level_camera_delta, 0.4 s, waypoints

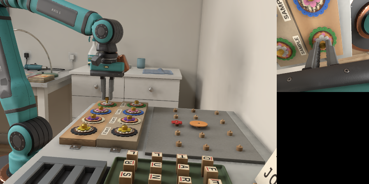R -103 213 927, 0 100 0, -99 0 11, 14. Camera 264, 1 21 98, 100 -3 0

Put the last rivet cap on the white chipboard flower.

R500510500500501500496
